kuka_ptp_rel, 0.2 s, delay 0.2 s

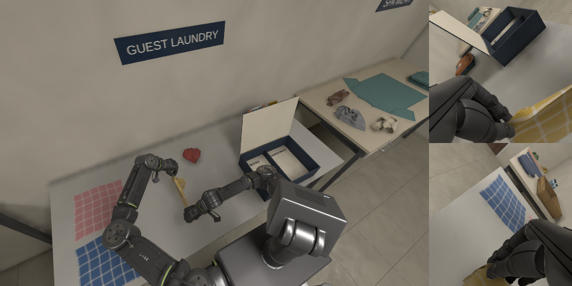R joints 58 16 -85 114 46 -62 5, 359 122 152, 18 0 -98, 3 100 0, 0, tips 13 33 106, 20 43 106, 3 41 106, -11 38 102, -23 40 92. L joints 77 37 -76 74 108 -68 -58, 582 120 239, 5 -3 -100, -4 100 -3, 0, tips 13 -31 106, 19 -42 105, 3 -42 106, -10 -38 102, -24 -40 92. Torso joints 800. Base. Camera 51 213 1116, 54 -33 -77, -47 -88 5

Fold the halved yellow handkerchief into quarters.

R: PTP_REL {A1 0.67, A2 0.69, A3 1.90, A4 -0.90, A5 7.63, A6 -0.88, A7 -1.36}
L: PTP_REL {A1 -0.42, A2 -0.65, A3 -1.90, A4 0.02, A5 -0.66, A6 1.96, A7 -0.37}
